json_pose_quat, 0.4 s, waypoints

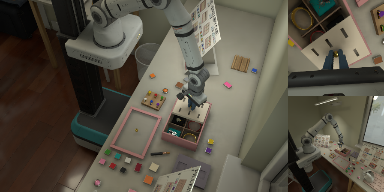R 561 -149 98, -1 1 -100, -88 48 2, 13. Base. Camera 677 -993 1279, -24 55 -80, 92 39 0
{"arm": {"position": [0.561, -0.149, 0.098], "rotation": [0.003, 0.509, -0.861, -0.007], "gripper": 0.013}, "base": [0.000, 0.000, 0.000]}

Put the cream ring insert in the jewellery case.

{"arm": {"position": [0.560, -0.146, 0.082], "rotation": [0.000, 0.509, -0.861, -0.007], "gripper": 0.000}}
